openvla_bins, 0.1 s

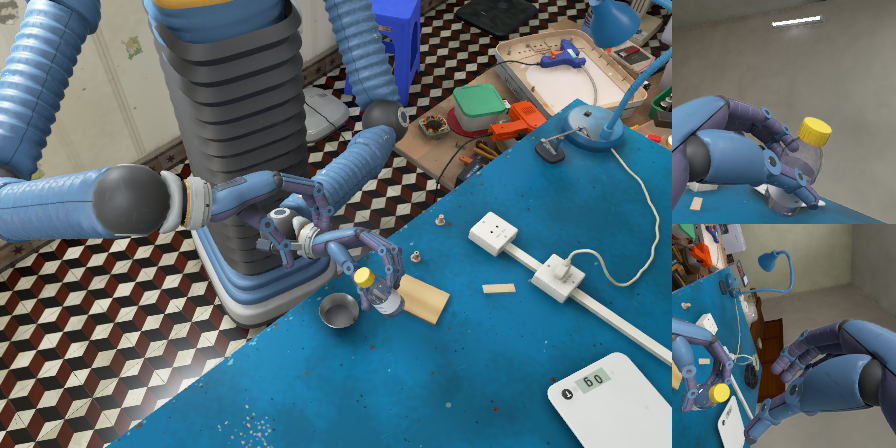R -48 23 782, 64 61 47, 63 -76 13, 55, tips 15 6 144, 23 77 142, 6 77 142, -10 77 137. L 65 110 903, 47 76 -46, -72 62 30, 41, tips 15 -16 145, 24 -73 143, 6 -71 142, -11 -67 137. Camera 916, 0 -62 -79

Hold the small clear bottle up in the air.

133 128 131 141 127 134 121 128 128 128 128 128 128 128 128 128 128 128 128 128 128 128 128 128 128 58 128 128 128 128 128 128 128 128 128 128 128 128
